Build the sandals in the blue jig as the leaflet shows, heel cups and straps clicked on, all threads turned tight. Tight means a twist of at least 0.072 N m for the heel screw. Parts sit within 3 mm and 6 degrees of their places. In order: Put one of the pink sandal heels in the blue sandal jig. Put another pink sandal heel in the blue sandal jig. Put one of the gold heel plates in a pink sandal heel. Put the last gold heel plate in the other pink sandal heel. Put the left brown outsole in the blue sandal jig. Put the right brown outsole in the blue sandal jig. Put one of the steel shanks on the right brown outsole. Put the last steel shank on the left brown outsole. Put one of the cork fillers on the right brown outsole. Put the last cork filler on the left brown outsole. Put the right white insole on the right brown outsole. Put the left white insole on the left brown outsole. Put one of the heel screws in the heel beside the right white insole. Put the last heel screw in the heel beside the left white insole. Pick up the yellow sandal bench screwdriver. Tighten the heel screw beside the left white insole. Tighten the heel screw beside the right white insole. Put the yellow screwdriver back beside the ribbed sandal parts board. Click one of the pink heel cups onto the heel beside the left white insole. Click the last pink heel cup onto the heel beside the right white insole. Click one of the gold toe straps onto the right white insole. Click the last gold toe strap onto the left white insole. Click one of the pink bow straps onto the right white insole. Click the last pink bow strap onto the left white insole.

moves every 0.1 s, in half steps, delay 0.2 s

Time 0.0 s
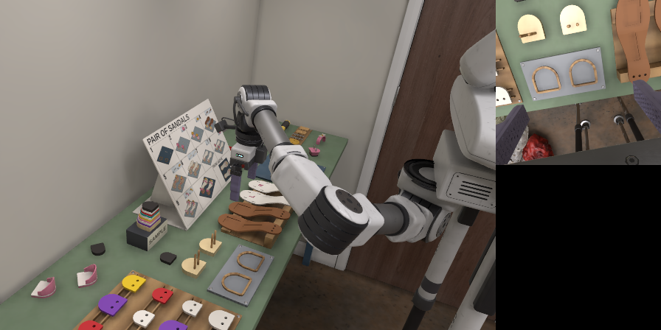C528 R515635466499600500535501594110e547597385

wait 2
R504502507502498499500
R509504517505496497500
R514506529510494495500e497500503
R521506540513492491500e496498505
R529508548516488488500e496498505
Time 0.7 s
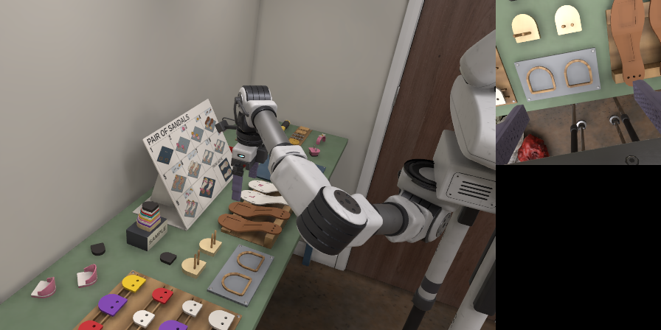C528 R516635469501600502533498594110e547597385

R538508561521486485500e493502508
R546506570524482482500e491506510
R554502579526478476500e490504512
R562498585526474470500e487504515
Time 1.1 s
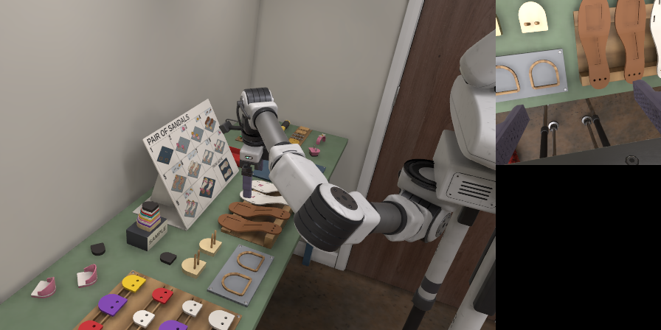C528 R523637480509598516524482596110e546597387

R569492590525470464500e487506517
R576484594527466458500e487508517
R582476597526464449500e487506517
R585466599522460442500e484506520
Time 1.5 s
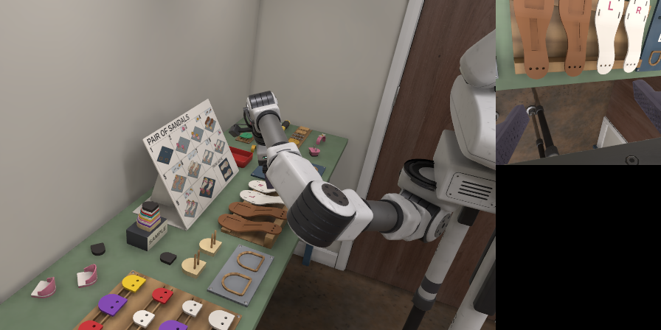C528 R536636498525590537498462593110e543598390

R584458596518456434500e483508522
R581450593514454427500e483510522
R573444591510452417500e485508523
R566438587504450411500e484510525
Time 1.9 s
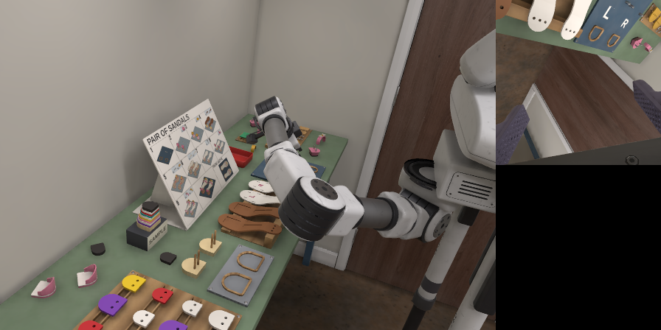C528 R554629519545567560454460579110e540598395

R553438583497448405500e484512526
R537442578491448397500e481516528
R522452573486450394500e483510530
R507466569481450390500e483510530
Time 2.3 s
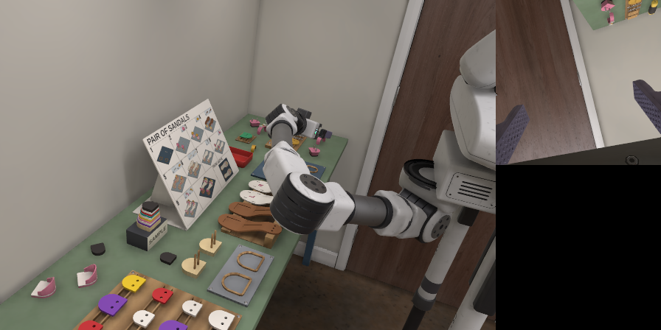C528 R567616537552533579416505553110e537600400

R494484561476448386500e485512531
R481506555470448385500
R474530546468446384500
R471554535463444387500e486510533
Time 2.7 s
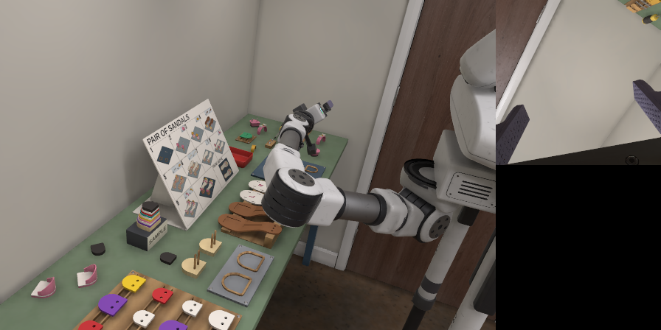C528 R568610551536510593437576517110e533601407

R468576522460442388500e488502532
R468592509458438389500e489500536
R473594500458440398500
R479582494460448411500
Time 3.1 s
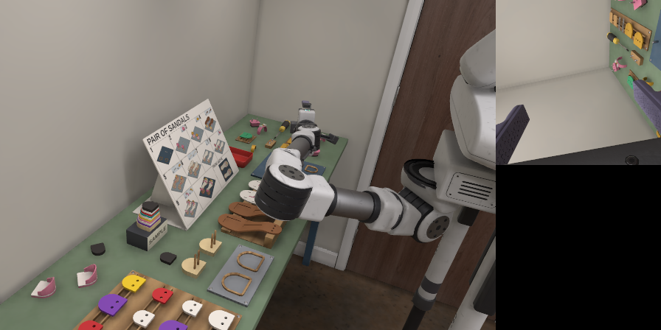C528 R561623558506518598516597481110e530603414

R483562493465456423500
R490546493469462430500
R491536487469462436500
R486532477467460444500e502484515
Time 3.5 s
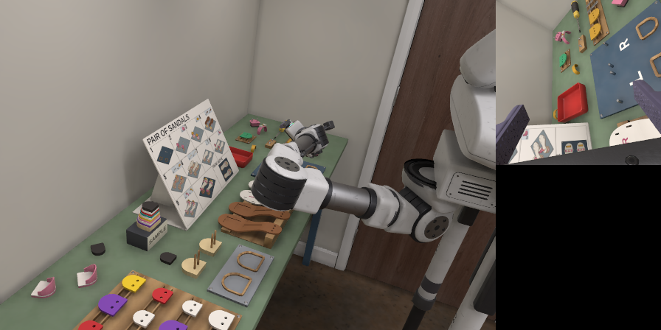C528 R557639557492546588578558476110e529603421

R476530462464456454500e502492509
R469526443458454465500e501494502
R465520427456458472500e504494495
R474514419458464479500e503496490
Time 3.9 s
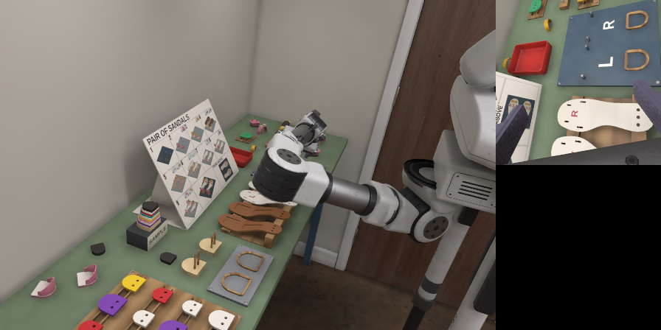C528 R553646551490569571598520495110e529600424

R480508419459470484500e502496492
R489504419461474484500e502498494
R494500421463478485500e502500492
R500494425466482488500e502500492
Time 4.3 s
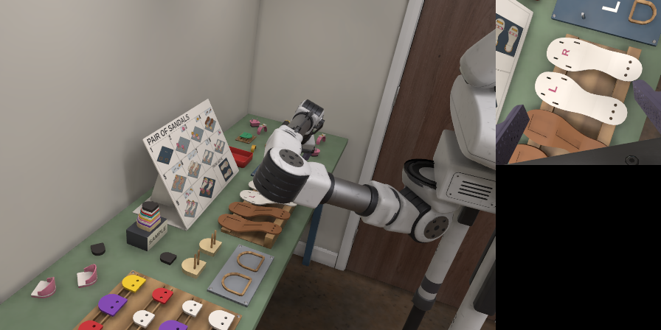C528 R548648534487589544598506517110e529599422

R504490430468486488500e502498494
R506488437470488489500e501496496
R506486443474492490500e501498496
R507486450478494491500e501500496
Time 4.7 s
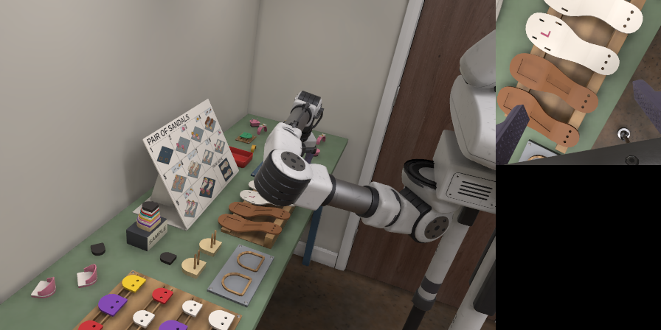C528 R548647518492598520596502529110e530599420

R508486459481496492500e501500496
R506488466485496495500e501500498
R503492476489498497500e501498498
R503494484492498498500
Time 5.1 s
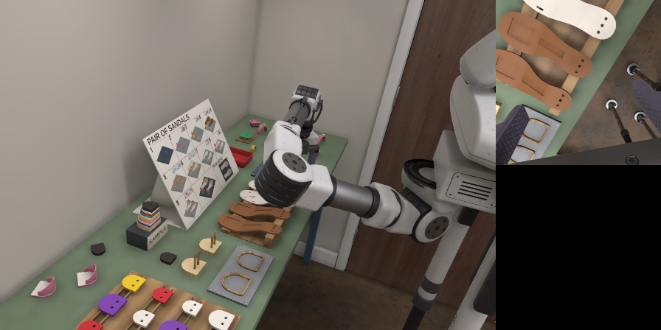C528 R550644508498600505594501533110e530599419

hold
hold
R500500500
hold
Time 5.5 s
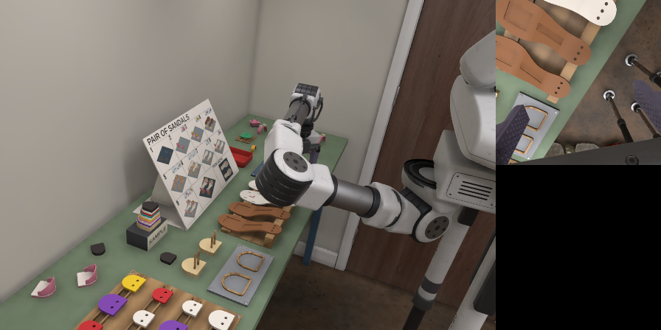C528 R551643506499600500594501534110e530598419

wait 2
B500498500
B501495500
R500500500 B502492500
B503489499
B503486499
B504483499
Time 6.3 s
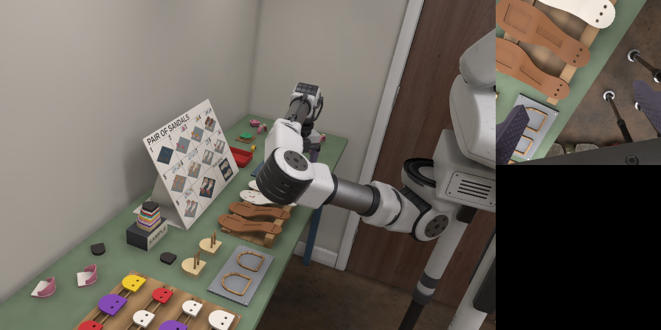C528 R551643507499600500594501534110e531598421

B504480499
B505477499
B505475499
B506473499
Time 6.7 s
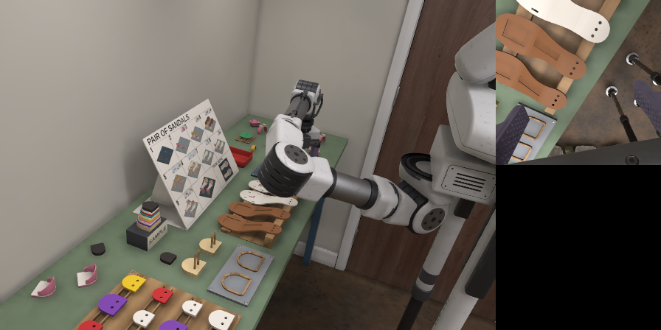C528 R552643515499600500594501534110e532598428

B507470499
B507468499
B508466498
B508464498
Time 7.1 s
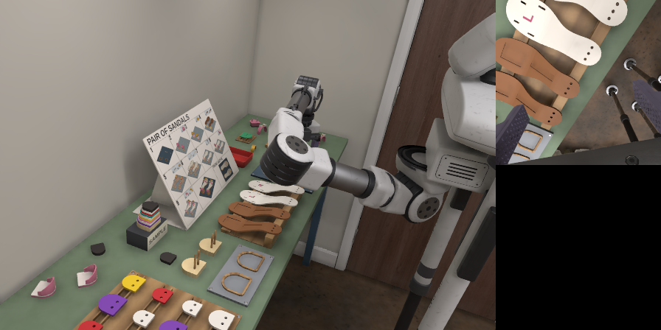C528 R554643526499600500594501533110e534598440

B508462498
B508460499
B509458498
B510457498
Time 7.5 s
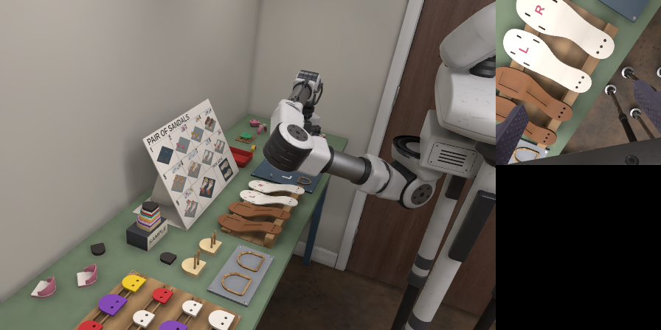C528 R557643543499600500594501533110e536598456

B510456498
B510456498
B510455498
B510454498
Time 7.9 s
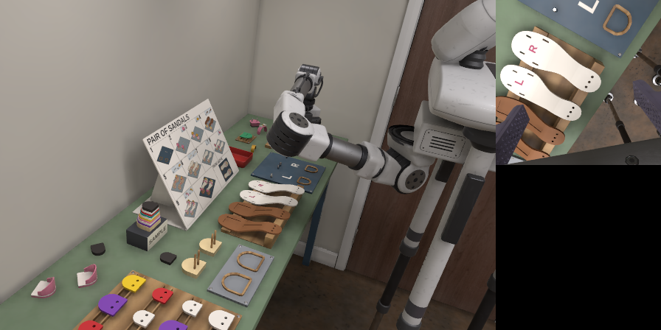C528 R560643562499600500595501532110e539598476

B510453498
B510453498
B510453498
B510454498
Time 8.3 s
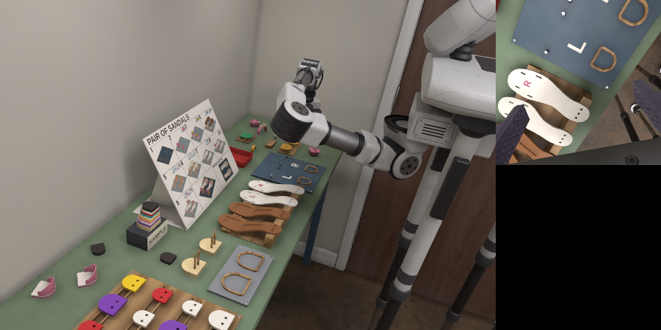C528 R564643582499600500595501532110e542598496

B510454498
B510455498
B510455498
B510456498
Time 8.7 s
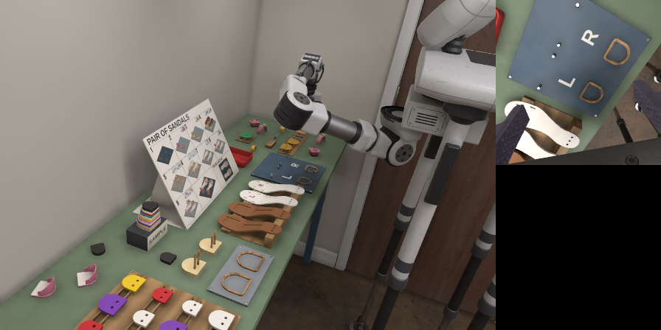C528 R568643603499600500595501531110e546598517

B510457498
B509459498
B508460499
B508462499
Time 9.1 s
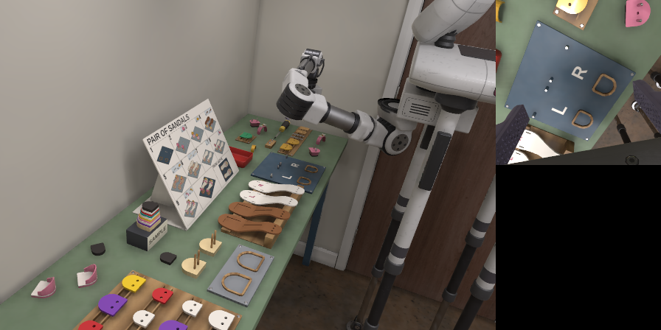C528 R572643623499600500595501531110e549598537

B508464498
B508466498
B507468499
B507470499
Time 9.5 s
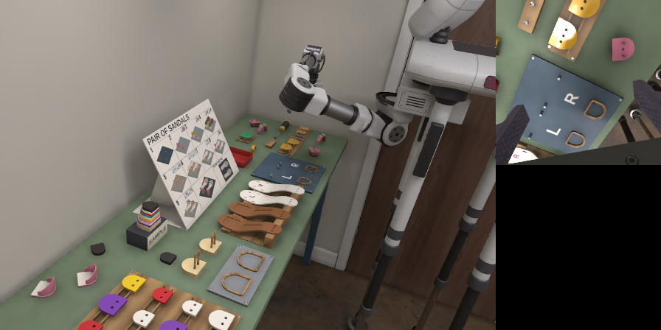C528 R576643640499600500595501530110e552598554

B506472499
B505475499
B505478499
B505480499
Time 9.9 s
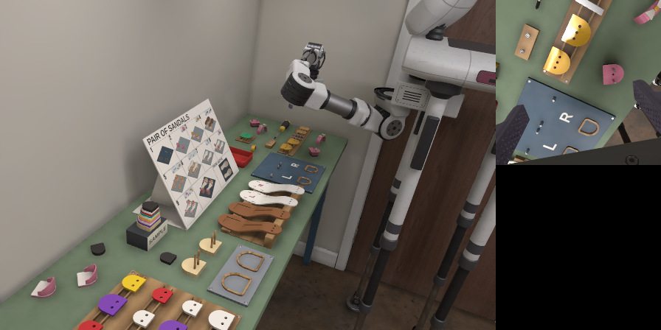C528 R578643653499600500595501530110e555598568

B504483499
B503486499
B502489499
B502492500
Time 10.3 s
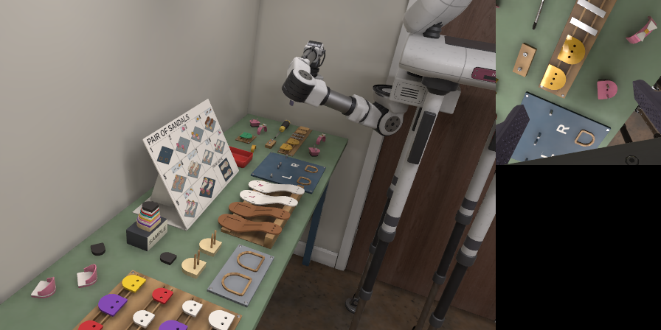C528 R580643662499600500595501530110e556598577

B501495500
hold
hold
hold
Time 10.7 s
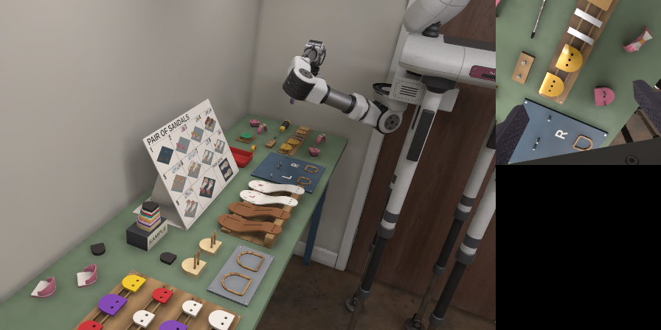C528 R581643666499600500596501530110e557598581

hold
hold
R497496503500500500460
R489494509500500500460
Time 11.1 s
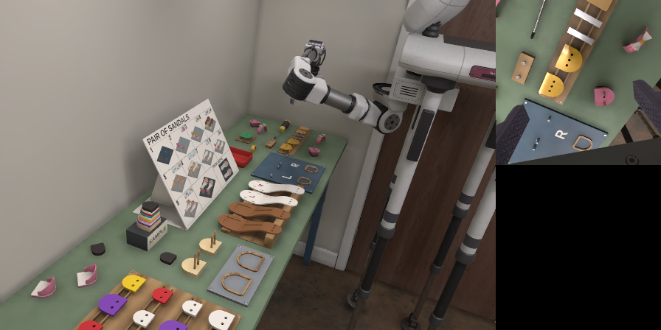C528 R581643666499600500596501530110e557598581

R472508523500500500460
R457526539500498500500
R443540552
R437548556500498500470e489522543
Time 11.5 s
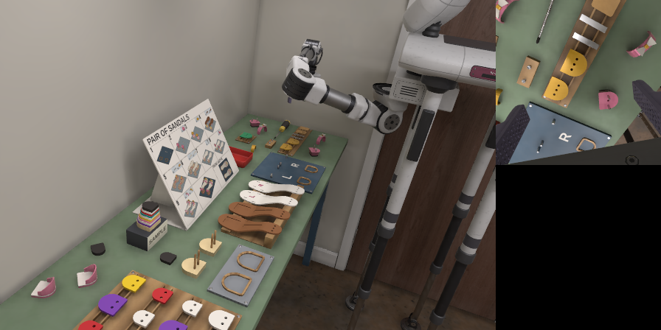C528 R577644669499600500595501530102e557599582

R435550558e491522545
R432550559e491526550
R432552561502498501500e493530552
R432552561e495528557
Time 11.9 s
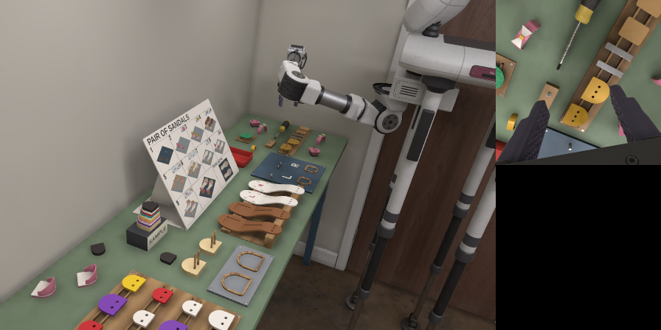C528 R564653681500600500595500531064e554603592

R432550559499498502500
R432550559499498502500
R432550559
R434550560502498501500e507528561
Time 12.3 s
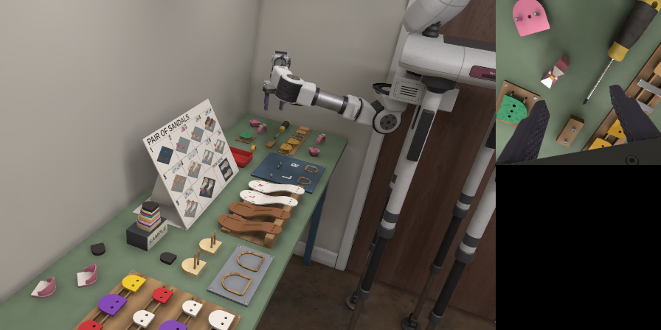C528 R549664694500600499595500532064e553610603

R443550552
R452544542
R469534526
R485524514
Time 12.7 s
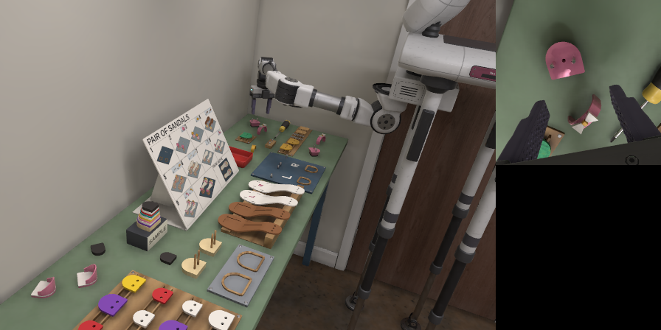C528 R536674705501600500594500533064e554616617

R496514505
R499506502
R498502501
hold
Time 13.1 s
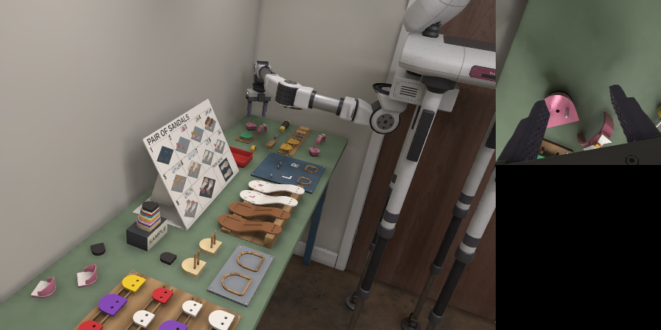C528 R533679708500600500594500533064e555620621

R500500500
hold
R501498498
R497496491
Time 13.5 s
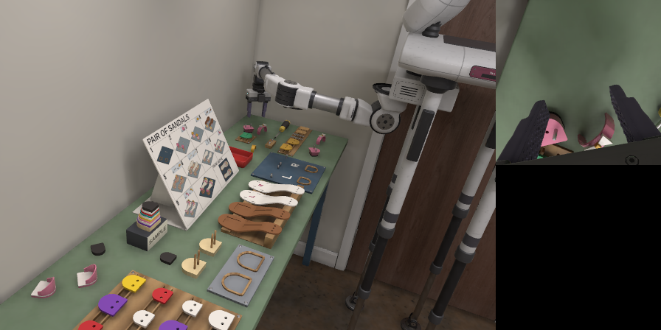C528 R533679708500600500594500533064e555620621

R493494481
R484492462e491488466
R479492446500498500500
R475498436500494500500
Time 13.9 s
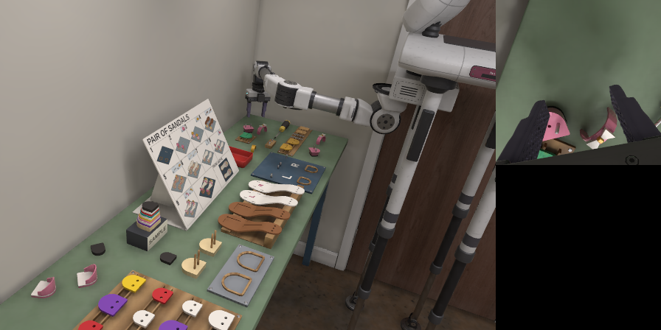C528 R532678705500600500594500533064e555620619

R477506439500492500500
R483508453498492499500
R490506470
R496504486500498500500
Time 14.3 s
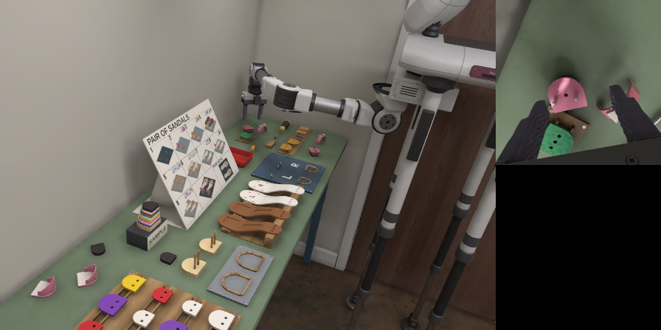C528 R527678693500600500593500537064e552619608

hold
hold
hold
R496506499
R492516498501502498500
